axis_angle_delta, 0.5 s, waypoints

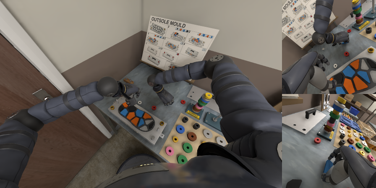R 466 -302 28, 11 -18 -98, -82 -58 1, 31, tips 15 15 124, 15 77 125, 6 44 71, -10 40 63, -21 39 57. L 437 -55 174, 1 0 -100, -61 79 -1, 33, tips 14 -13 124, 15 -80 126, 6 -43 74, -10 -40 66, -21 -39 59. Base. Head -14 52. Camera 123 -19 631, 60 -15 -79, -25 -97 0

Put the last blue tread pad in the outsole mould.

right position: -2.9 4.2 4.8; rotation: 0.00 -0.01 -1.00 25.9; gripper: 1.6; thumb: 0.0 0.8 -0.1; index: 0.0 -0.8 -0.1; middle: 0.0 0.0 -0.5; ring: 0.0 0.1 -0.5; little: 0.0 0.0 -0.2
left position: -0.1 0.0 0.0; rotation: 0.42 -0.45 0.79 0.4; gripper: 3.3; thumb: 0.0 0.0 0.0; index: 0.0 0.0 0.0; middle: 0.0 0.0 0.0; ring: 0.0 0.0 0.0; little: 0.0 0.0 0.0
base: 0.0 0.0 0.0
head: 0.1 0.0
